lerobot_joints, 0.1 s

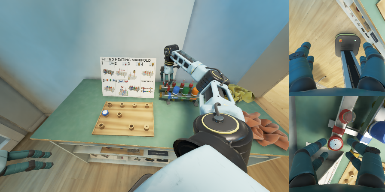R joints 64 72 -51 64 -103 99 15, 465 -579 126, 0 0 -100, -89 46 0, 43, tips 19 -30 131, 19 30 131, -19 29 132, -19 -29 131. L joints 80 54 -61 126 -82 110 -18, 369 183 208, 0 0 -100, 0 -100 0, 112, tips 19 66 131, 19 -66 131, -19 -66 131, -19 66 131. Torso joints 608. Base. Head -41 44. Camera 115 -56 552, 54 -48 -69, -66 -75 0
{"right_j1.pos": 64.3, "right_j2.pos": 72.0, "right_j3.pos": -51.1, "right_j4.pos": 64.0, "right_j5.pos": -103.4, "right_j6.pos": 99.2, "right_j7.pos": 15.4, "right_grip.pos": 39, "right_thumb_x.pos": 18.7, "right_thumb_y.pos": -29.8, "right_thumb_z.pos": 131.3, "right_index_x.pos": 18.6, "right_index_y.pos": 29.7, "right_index_z.pos": 131.4, "right_middle_x.pos": -18.6, "right_middle_y.pos": 29.4, "right_middle_z.pos": 131.5, "right_ring_x.pos": -18.6, "right_ring_y.pos": -29.4, "right_ring_z.pos": 131.3, "left_j1.pos": 80.3, "left_j2.pos": 54.3, "left_j3.pos": -61.0, "left_j4.pos": 125.9, "left_j5.pos": -82.0, "left_j6.pos": 110.4, "left_j7.pos": -18.4, "left_grip.pos": 100, "left_thumb_x.pos": 18.6, "left_thumb_y.pos": 66.1, "left_thumb_z.pos": 131.0, "left_index_x.pos": 18.6, "left_index_y.pos": -66.1, "left_index_z.pos": 131.0, "left_middle_x.pos": -18.6, "left_middle_y.pos": -66.1, "left_middle_z.pos": 131.0, "left_ring_x.pos": -18.6, "left_ring_y.pos": 66.1, "left_ring_z.pos": 131.0, "t1.pos": 607.7, "forward.pos": 0.0, "left.pos": 0.0, "turn_left.pos": 0.0, "pan.pos": -41.3, "tilt.pos": 43.7}

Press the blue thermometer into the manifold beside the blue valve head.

{"right_j1.pos": 63.7, "right_j2.pos": 75.0, "right_j3.pos": -50.0, "right_j4.pos": 79.0, "right_j5.pos": -99.4, "right_j6.pos": 102.8, "right_j7.pos": 17.7, "right_grip.pos": 40, "right_thumb_x.pos": 18.6, "right_thumb_y.pos": -30.4, "right_thumb_z.pos": 131.3, "right_index_x.pos": 18.6, "right_index_y.pos": 30.8, "right_index_z.pos": 131.6, "right_middle_x.pos": -18.6, "right_middle_y.pos": 30.4, "right_middle_z.pos": 131.8, "right_ring_x.pos": -18.6, "right_ring_y.pos": -30.3, "right_ring_z.pos": 131.3, "left_j1.pos": 80.3, "left_j2.pos": 54.4, "left_j3.pos": -60.9, "left_j4.pos": 125.9, "left_j5.pos": -82.0, "left_j6.pos": 110.3, "left_j7.pos": -18.4, "left_grip.pos": 100, "left_thumb_x.pos": 18.6, "left_thumb_y.pos": 66.1, "left_thumb_z.pos": 131.0, "left_index_x.pos": 18.6, "left_index_y.pos": -66.1, "left_index_z.pos": 131.0, "left_middle_x.pos": -18.6, "left_middle_y.pos": -66.1, "left_middle_z.pos": 131.0, "left_ring_x.pos": -18.6, "left_ring_y.pos": 66.1, "left_ring_z.pos": 131.0, "t1.pos": 607.6, "forward.pos": -0.1, "left.pos": 0.0, "turn_left.pos": 0.0, "pan.pos": -41.3, "tilt.pos": 43.7}
